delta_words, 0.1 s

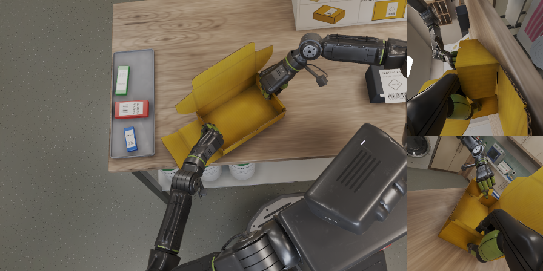R 90 1270 560, -14 99 -6, -87 -15 -47, 2, tips 15 32 124, 17 51 124, 7 46 60, -11 43 56, -22 42 51. L -118 1264 459, -26 46 85, -92 14 -36, 0, tips 16 -42 125, 17 -54 126, 7 -45 63, -10 -43 56, -22 -41 51. Base. Camera 2179, -9 94 32, 100 10 0

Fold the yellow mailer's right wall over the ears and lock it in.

R right 3 down 18 near 2 tipnear 1 tipright 1 close 2t501514496i501494497m500499503r500500500l500500500 L down 1 away 2 tipaway 2 tipleft 1t501479491i503523490m500500500r500501500l501501501 B500500500
